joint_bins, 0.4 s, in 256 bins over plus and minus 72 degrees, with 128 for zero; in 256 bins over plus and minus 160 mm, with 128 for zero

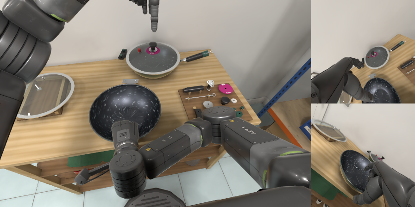R joints 52 7 -94 126 -5 -115 86, 315 56 136, 32 0 -95, 94 11 32, 56, tips 15 0 124, 16 98 125, 6 43 75, -10 40 66, -21 39 59. L joints 99 -3 -59 75 52 -110 63, 498 -75 447, 0 0 -100, -100 0 0, 87, tips 15 5 124, 23 -95 125, 6 -99 125, -10 -40 66, -22 -39 60. Torso joints 384. Base. Head -10 52. Camera 66 -12 629, 60 -11 -79, -17 -98 0

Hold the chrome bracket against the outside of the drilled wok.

139 147 153 132 166 129 104 68 128 141 128 128 114 128 128 128 128 128 128 128 128 128 128 130 131 121 135 130 131 127 133 128 115 128 128 140 128 128 140 128 128 128 128 128 128 128 128 128 128 128 128 128
